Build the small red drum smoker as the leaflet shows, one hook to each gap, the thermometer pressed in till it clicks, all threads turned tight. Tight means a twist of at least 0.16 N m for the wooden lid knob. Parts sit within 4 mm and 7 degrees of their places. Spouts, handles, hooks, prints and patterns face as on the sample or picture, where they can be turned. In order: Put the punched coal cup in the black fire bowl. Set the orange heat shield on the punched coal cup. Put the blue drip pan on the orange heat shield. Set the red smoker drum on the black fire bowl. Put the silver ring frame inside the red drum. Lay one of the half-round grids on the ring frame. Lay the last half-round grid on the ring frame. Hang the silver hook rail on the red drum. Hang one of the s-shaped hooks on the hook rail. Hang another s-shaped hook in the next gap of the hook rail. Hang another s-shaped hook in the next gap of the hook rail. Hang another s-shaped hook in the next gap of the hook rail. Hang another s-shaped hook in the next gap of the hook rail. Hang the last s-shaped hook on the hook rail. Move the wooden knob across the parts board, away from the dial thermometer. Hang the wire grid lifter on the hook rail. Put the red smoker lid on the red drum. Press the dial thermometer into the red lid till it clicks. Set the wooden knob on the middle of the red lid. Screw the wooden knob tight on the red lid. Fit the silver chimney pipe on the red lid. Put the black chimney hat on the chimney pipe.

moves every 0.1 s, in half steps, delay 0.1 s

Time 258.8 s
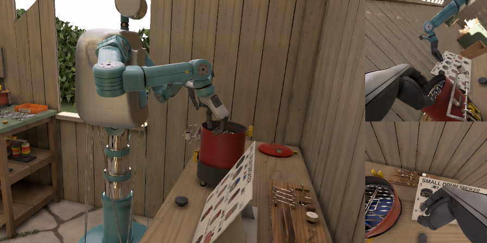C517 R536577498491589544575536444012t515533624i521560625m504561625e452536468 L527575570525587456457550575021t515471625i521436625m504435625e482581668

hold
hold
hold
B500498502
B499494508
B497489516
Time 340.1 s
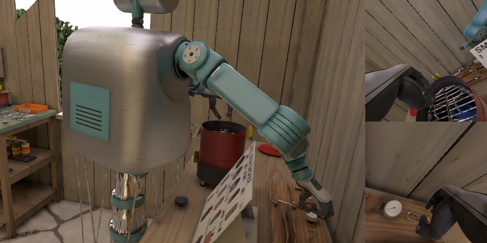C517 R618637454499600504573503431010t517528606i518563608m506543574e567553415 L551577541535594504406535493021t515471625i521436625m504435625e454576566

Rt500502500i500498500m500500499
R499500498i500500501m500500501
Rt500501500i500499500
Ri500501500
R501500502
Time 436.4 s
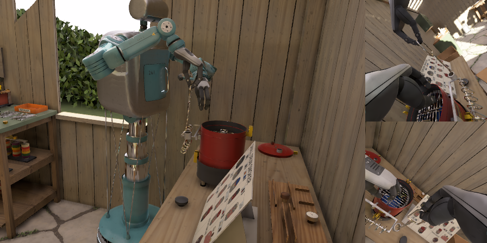C517 R515545525500600500595500470000t515543623i521552625m504552624e429531523 L529572552508595470480531593021t515471625i521436625m504435625e540545659

hold
hold
hold
R501506502
R503512501
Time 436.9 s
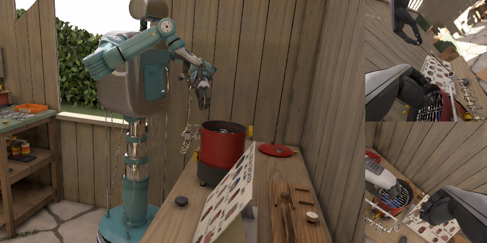C517 R515545525500600500595500470000t515543623i521552625m504552624e429531523 L529572552508595470480531593021t515471625i521436625m504435625e540545659

R502516499
R500514500
R500516500
R500518500
R499526498500498500500
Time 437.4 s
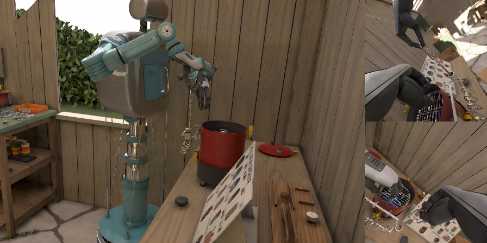C517 R515549525500600500595500470000t515543623i521552625m504552624e428533523 L529572552508595470480531593021t515471625i521436625m504435625e540545659

R499534498500494500500
R499542498502494499500
R499546498502494499500
R500552500
R500556500
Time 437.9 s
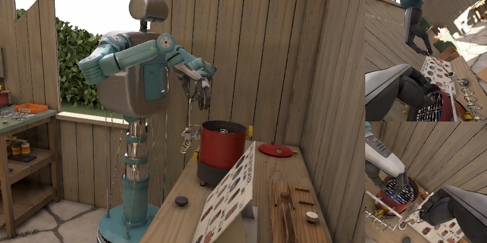C517 R515560525500600501597500474000t515543623i521552625m504552624e424536523 L529572552508595470480531593021t515471625i521436625m504435625e540545659

R500558500
R500556500
R500546500
R500532500
R500522500
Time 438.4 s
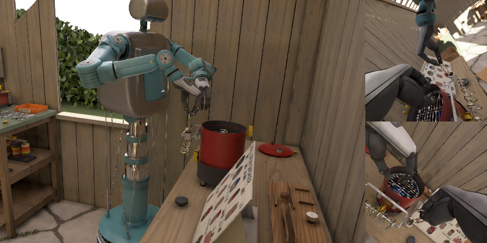C517 R515573525500600501597500474000t515543623i521552625m504552624e421540525 L529572552508595470480531593021t515471625i521436625m504435625e540545659

R500516500
R500510500
hold
hold
hold
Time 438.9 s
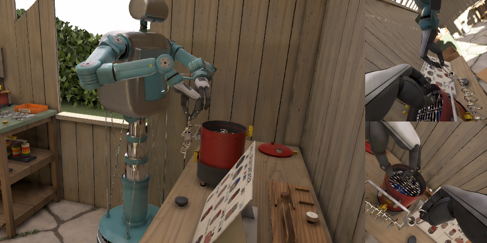C517 R515576525500600501597500474000t515543623i521552625m504552624e420541525 L529572553508595470480531593021t515471625i521436625m504435625e540545659

R501498502
R501496502
R501496502500504500500
R501498502500506500500
hold
R500502500500502500500
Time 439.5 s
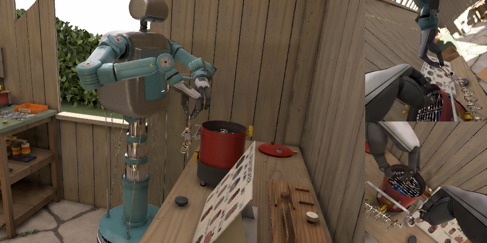C517 R515576525500600501596500472000t515543623i521552625m504552624e421541525 L529572552508595470480531593021t515471625i521436625m504435625e540545659

R500504500
hold
hold
hold
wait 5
Rt501503499
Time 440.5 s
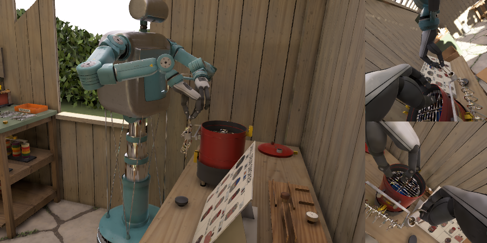C517 R515576525500600501596500471000t515543623i521552625m504552624e421542525 L529572552508595470480531593021t515471625i521436625m504435625e540545659

Rt501498501i500502500m500504501
Rt500491501i500508500m500509501
Rt500488501i500510500m500510501
Rt500490501
hold
hold
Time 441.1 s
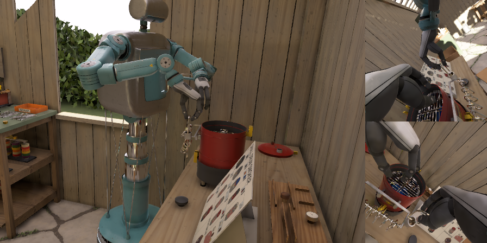C517 R515576525500600501596500471013t515533624i521561625m504561625e421542525 L529572552508595470480531593021t515471625i521436625m504435625e540545659

Rm500501500
hold
hold
R501482506
R502464515t500498500i500503500m500502500
R496460525497500495500t500492500i500508500m500508500
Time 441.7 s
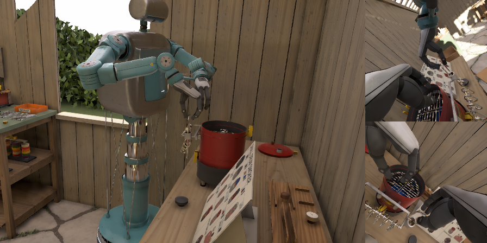C517 R515574526500600501596500471017t515531625i521563625m504563625e421541525 L529572552508595470480531593021t515471625i521436625m504435625e540545659

R486470529496498489500t500489500i500511500m500511500
R472490532495496480500
R461510536493496472500
R456526539492494466500
R460534539493492463500
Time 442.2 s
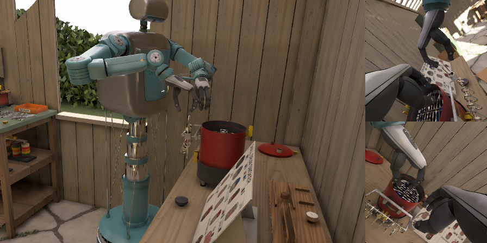C517 R510571534517598496595482474038t515520625i521574625m504574625e411538525 L529572552508595470480531593021t515471625i521436625m504435625e540545659

R472544532493492463500
R485552522492492466500
R499562510493492467500
R507566500492494470500
R511562499495496475500
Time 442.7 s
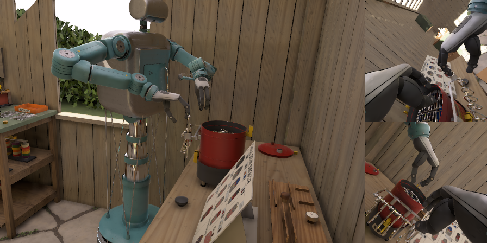C517 R506584540547588491586452483039t515520625i521574625m504574625e395533529 L529572553508595470480531593021t515471625i521436625m504435625e540545659

R511554496496496481500
R510542494496498489500
R510530497
R506516499
R503506498
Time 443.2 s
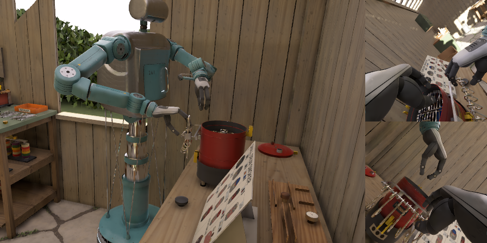C517 R509595539558581490580442486039t515520625i521574625m504574625e394549535 L529572553508595470480531593021t515471625i521436625m504435625e540545659

hold
R500500500
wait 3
R506502499
R511502499
R513502499
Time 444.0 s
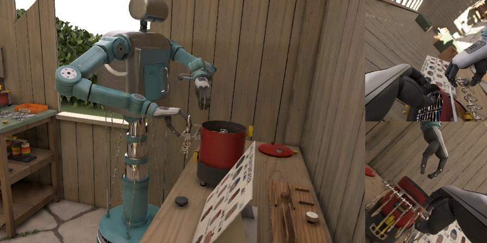C517 R510596539558581490580442486039t515520625i521574625m504574625e394550535 L529572553508595470480531593021t515471625i521436625m504435625e540545659

R513502499
R511500499
R506500499
R503500501
R501500502
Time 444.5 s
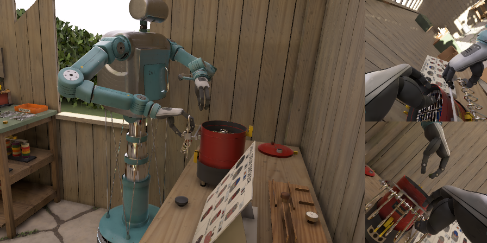C517 R513596539558581490580442486039t515520625i521574625m504574625e397552535 L529572552508595470480531593021t515471625i521436625m504435625e540545659

R501500502
R501500502
R501500502
hold
hold
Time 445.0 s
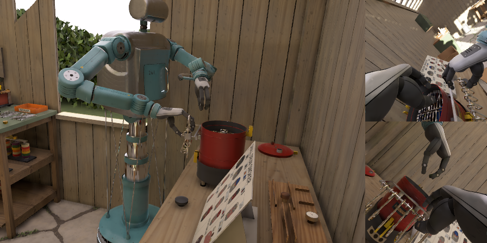C517 R513596539558581490580442486039t515520625i521574625m504574625e397552535 L529572552508595470480531593021t515471625i521436625m504435625e540545659

hold
hold
hold
hold
R497500499
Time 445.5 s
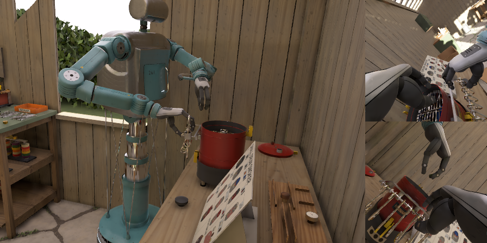C517 R513596539558581490580442486039t515520625i521574625m504574625e397552535 L529572552508595470480531593021t515471625i521436625m504435625e540545659

R496500498
R492500498
R486498499
R480496502
R479496503
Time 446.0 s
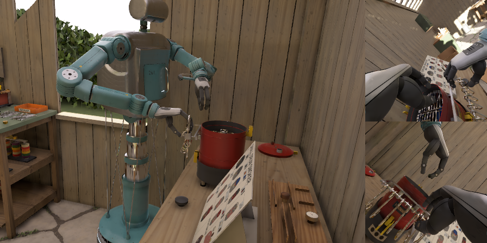C517 R511595539558581490580442486039t515520625i521574625m504574625e396551535 L529572552508595470480531593021t515471625i521436625m504435625e540545659

R486498503
hold
hold
hold
hold
R485492511
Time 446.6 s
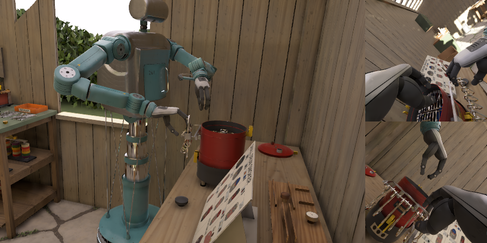C517 R509595539558581490580442486039t515520625i521574625m504574625e393549535 L529572553508595470480531593021t515471625i521436625m504435625e540545659

R474484519501500497500
R480472518503502494500
R495464512507502492500
R503474505506502494500
hold
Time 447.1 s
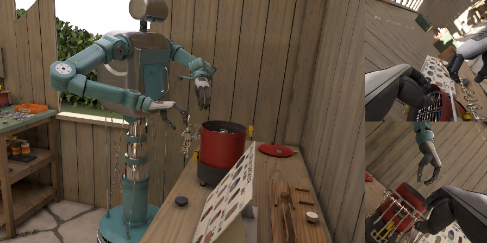C517 R505589543561579492577439483039t515520625i521574625m504574625e389546536 L529572553508595470480531593021t515471625i521436625m504435625e540545659

hold
hold
hold
L505500501499500498500
L518500511499498494500e497522511
L539500524500494488500e492542518
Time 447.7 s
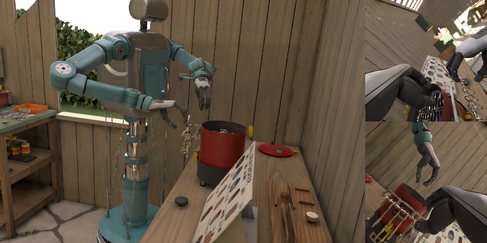C517 R506588543561579492577438483039t515520625i521574625m504574625e389546536 L530572553509595470480532593021t515471625i521436625m504435625e540545659

L565502541503486482500e487556526
L593508562507480475500e481568536
L617520588513472474500e474578547
L635534619520464475500e468582553
L637546647528458477500e462580559
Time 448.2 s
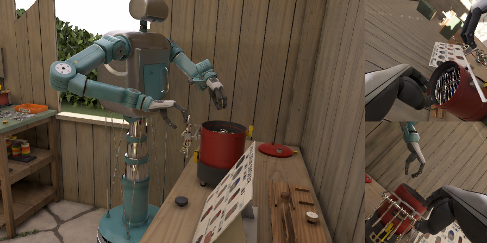C517 R506588543561579492577438483039t515520625i521574625m504574625e389546536 L553575569531593479470530591021t515471625i521436625m504435625e536561668

L626556668535456480500e459570558
L602556670538460485500e459558553
L574550654534466492500e464544546
R500500500 L546536617528474496500e474530531
L524520567517484497500e486516515
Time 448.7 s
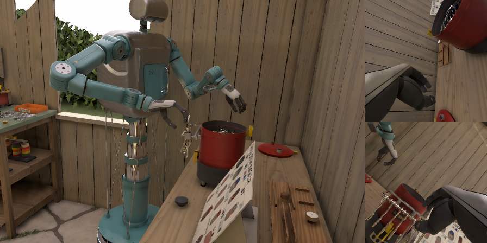C517 R506588543561579492577438483039t515520625i521574625m504574625e389546536 L581588612543588519443510582021t515471625i521436625m504435625e526578683

L508508523
L501500502502498499500
hold
hold
R525476507506496499500 Lt500501500i500499500m500499500
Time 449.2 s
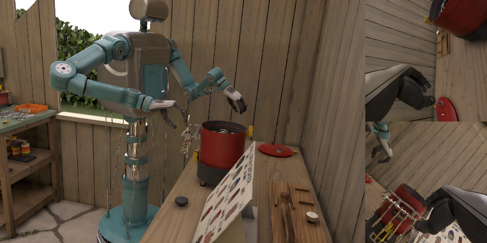C517 R506588543561579492577438483039t515520625i521574625m504574625e389546536 L582589617543587525440507580021t515471625i521436625m504435625e524580685

R549454513512492498500t500497500i500503500m500503500 L500498500t500506500i500493500m500493500e510494506
R564452519512490505500 Lt500508500i500492500m500492500e511492507
R566464520507486512500e566496471
R569466520504484519500e577502474
R572464526503482521500
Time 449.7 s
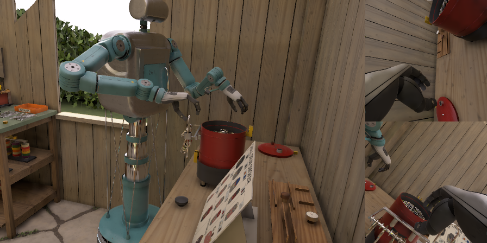C517 R519579547557582503581444485044t515517625i521577625m504577625e400545530 L582589618543587525440507580035t515478625i521428625m504428625e526579686

R565468525499484519500
R549474518499488514500
R529482511501492509500
hold
hold
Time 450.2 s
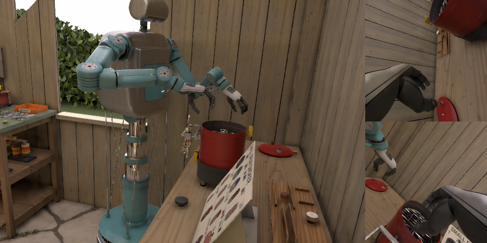C517 R531573552545589508589455494045t515517625i521577625m504577625e419544526 L582589618543587525440507580036t515479624i521428625m504427625e526579686

hold
L500500500
B501499501
B509499510
B522498525
B537498540
B548498552
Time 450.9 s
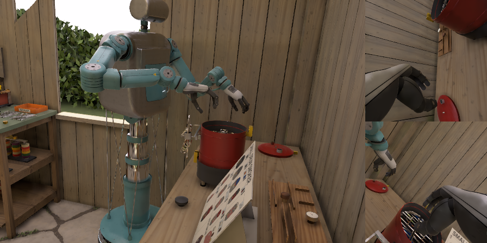C517 R534573553545589510589455496045t515517625i521577625m504577625e427544522 L584588619543587526438507578037t515479625i521428625m504427625e528579686

B555498560
B558497563
B556497562
B550498556
B540498545
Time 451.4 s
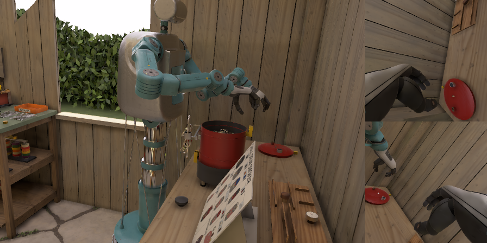C517 R584573561541589520588455517045t515517625i521577625m504577625e482544507 L617589637535587535421507562037t515479625i521428625m504427625e545579689

B528499531
B513499515
hold
hold
hold
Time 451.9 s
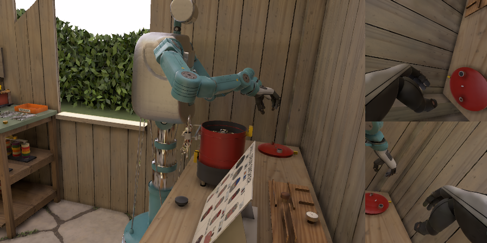C517 R604573569539589524586456526045t515517625i521577625m504577625e508544505 L629589648531587539416506553037t515479625i521428625m504427625e552579692

hold
hold
hold
hold
hold
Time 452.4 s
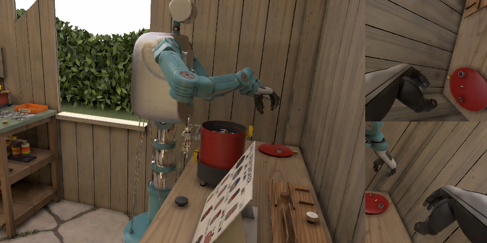C517 R604573569539589524586455526045t515517625i521577625m504577625e508544505 L628589648531587539416507553037t515479625i521428625m504427625e552579692

hold
R506516513496494503500 L509514507494496503500e506496511
R513534530493488505500 L521530515489490506500e512492522
R520552547489482508500 L532548523483484509500e513488530
R524566559487478510500 L539560526479480509500e508490525
